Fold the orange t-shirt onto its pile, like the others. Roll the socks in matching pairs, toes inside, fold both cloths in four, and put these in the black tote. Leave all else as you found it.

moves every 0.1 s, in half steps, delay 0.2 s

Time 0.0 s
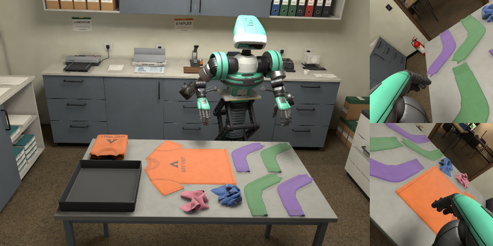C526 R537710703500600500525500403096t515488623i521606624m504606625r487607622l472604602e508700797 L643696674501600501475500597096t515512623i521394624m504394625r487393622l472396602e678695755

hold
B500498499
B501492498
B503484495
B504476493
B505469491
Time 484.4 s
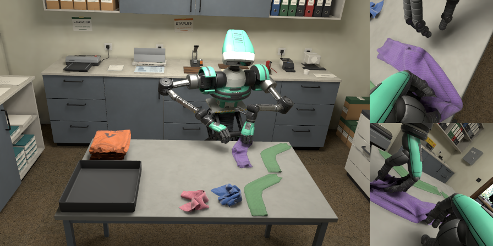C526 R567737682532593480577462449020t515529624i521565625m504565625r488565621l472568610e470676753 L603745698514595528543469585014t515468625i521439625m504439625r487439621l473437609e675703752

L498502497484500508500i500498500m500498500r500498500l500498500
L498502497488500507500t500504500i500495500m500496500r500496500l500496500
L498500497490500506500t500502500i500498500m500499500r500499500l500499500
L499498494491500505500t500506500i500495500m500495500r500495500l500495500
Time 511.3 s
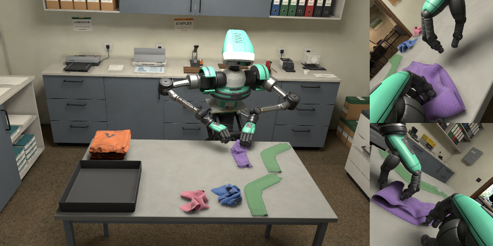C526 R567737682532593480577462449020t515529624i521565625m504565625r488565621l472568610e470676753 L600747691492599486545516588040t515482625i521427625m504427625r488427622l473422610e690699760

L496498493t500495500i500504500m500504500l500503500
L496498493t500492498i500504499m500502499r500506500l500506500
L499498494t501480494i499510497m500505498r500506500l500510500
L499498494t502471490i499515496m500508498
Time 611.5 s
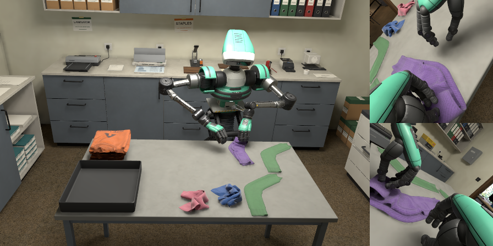C526 R562737681532593480578462449020t515529624i521565625m504565625r487565622l472568610e470677757 L597742698504600509539490592008t515464624i521442625m504439625r487443622l473441609e681696753

L503498505477500509500t501497499i500502500m500502500r500501500l500500499
L500498504477500509500t500505501i500498501m500499501r500496500l500496500
L500498504479500508500t500509502i500495501m500497501r500493500l500494500
L501498502482500509500t499509502i500494501m500497501l500494500
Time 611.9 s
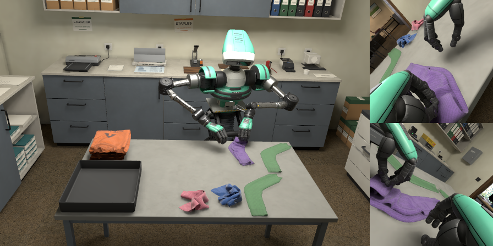C526 R562737681532593480578462449020t515529624i521565625m504565625r487565622l472568610e470677757 L597742698495599489539512591000t516457622i521446624m504443624r487446622l473444609e688701760

L501498502482500509500t500507502i500495501m500497501r500496500l500496500e514510519
L501498502483500506500t500504501r500497500l500497500
L501498502483498506500i500498500m500498500l500498500
L501498502485498507500m500499500
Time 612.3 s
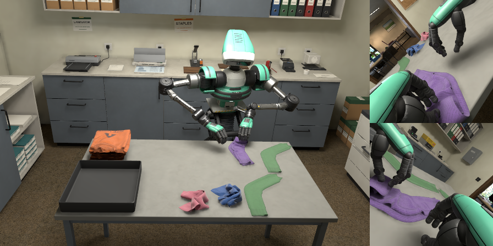C526 R562737681532593480578462449020t515529624i521565625m504565625r487565622l472568610e470677757 L596741698489596475538528588012t515467624i521439625m504439625r487439622l473437609e691703764

L501500502485500507500t500502500i500498500m500498500r500499500l500498500
L501500502487500506500r500499500
L501498502487500506500t500503500i500498500m500498500r500498500l500498500
L500496500489500505500
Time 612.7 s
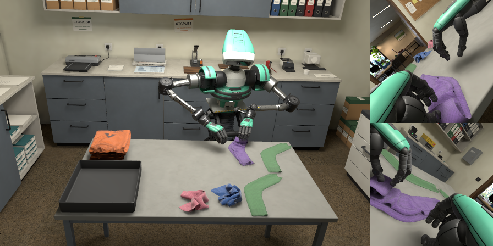C526 R562737681532593480578462449020t515529624i521565625m504565625r487565622l472568610e470677757 L597741698486593465536538585015t515468624i521438625m504438625r487437622l473435609e692706768

L499498498500500500500t500503500i500498500m500498500r500497500l500498500
L497500495515500493500r500498500
L495500491523500491500t500503500i500497500m500497500r500497500l500497500
L495500491523500491500t500501500i500498500m500499500r500499500l500498500
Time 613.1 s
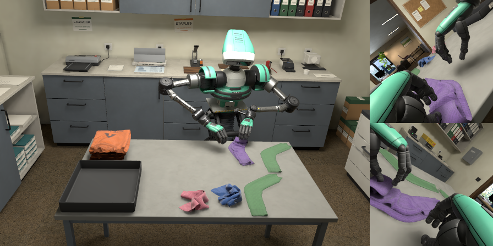C526 R562737681531593480578462449020t515529624i521565625m504565625r487565622l472568610e470677757 L596740698483590460535544583020t515471624i521436625m504436625r487435622l472433609e693708770

L498500492521500492500t500503500i500496500m500496500r500497500l500496500
L498500492519502493500t500501500i500499500m500499500r500499500l500499500e486474473
L498500492516500492500t500505500i500496500m500496500r500496500l500496500
L496500493515500493500t500502500i500499500m500499500r500499500l500499500
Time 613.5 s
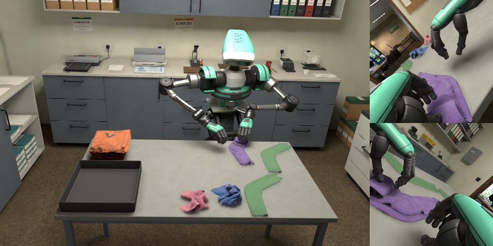C526 R562737681531593480578462449020t515529624i521565625m504565625r487565622l472568610e470677757 L596741696489596475537527589025t515473624i521433625m504433625r487432622l472430609e689704763

L497502495516500492500t500502500i500498500m500498500r500498500l500498500
L498504497523500491500i500501500l501500500
L500504496524500490500i500500499l501500500
L500504496526500489500i500501500m500501500r500501500l500501500
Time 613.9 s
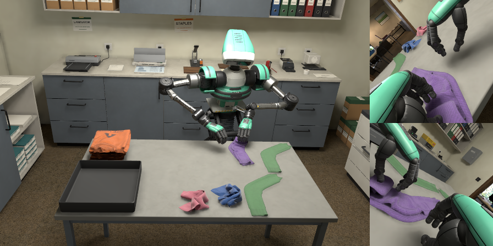C526 R562737681531593480578463449020t515529624i521565625m504565625r487565622l472568610e470676757 L595741695494599487539514591031t515476624i521430625m504430625r487430622l472428609e686700758

L498504497526500489500m500501500r500501500
L498506497526500489500
L498506497526500489500
L498506497528500488500
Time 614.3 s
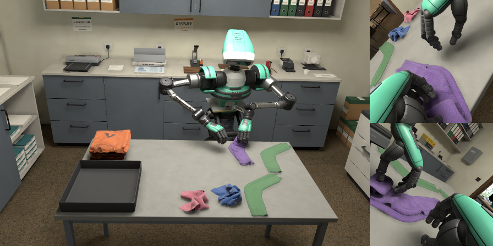C526 R562737681531593480578463449020t515529624i521565625m504565625r487565622l472568610e470676757 L595743695504600509539491592031t515476624i521431625m504430625r487430622l473428609e678696752

L498506497528500488500
L498506497526500489500
L499504498517500494500
hold
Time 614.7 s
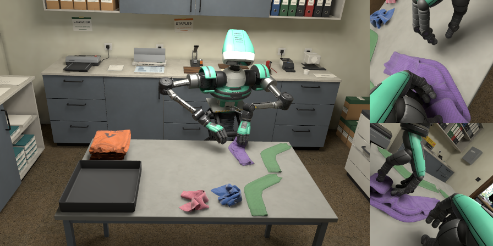C526 R562737681531593480578463449020t515529624i521565625m504565625r487565622l472568610e470676757 L595744695512595529537469588031t515476624i521431625m504431625r487430622l473428609e670694747

hold
L502498499499500498500
hold
L500500500502500499500t500499500i500501500m500501500r500503500l500503500
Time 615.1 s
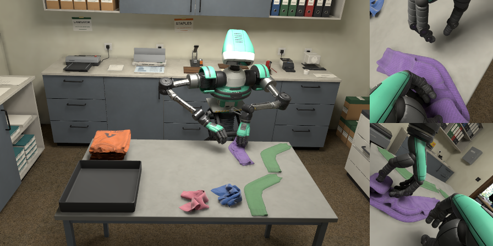C526 R562737681531593480578462449020t515529624i521565625m504565625r487565622l472568610e470676757 L595744695514593534536463586031t515476624i521431625m504431625r487430622l473428609e669693747

L500504500508500498500t501494499i500503499m500502499r500506500l500506500
L500504500510500496500t500499500i500501500m500501500r501500500l499500500
Li500499500r500498500l500498500
L501500502502500499500
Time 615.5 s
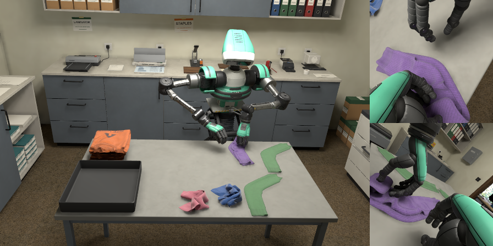C526 R562737681531593480578462449020t515529624i521565625m504565625r487565622l472568610e470676757 L596745695515592536536461585028t515475624i521432625m504431625r487433622l473431609e668693746

hold
hold
hold
L502498508e507494500
L504498514
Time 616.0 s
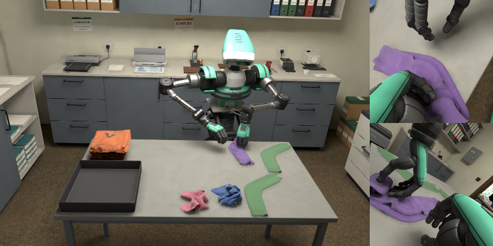C526 R562737681531593480578462449020t515529624i521565625m504565625r487565622l472568610e470676757 L596745695516591539535458584029t515475624i521431625m504432625r487431622l472429609e666693746

L508500516
L508500516
L506500517
L506500517
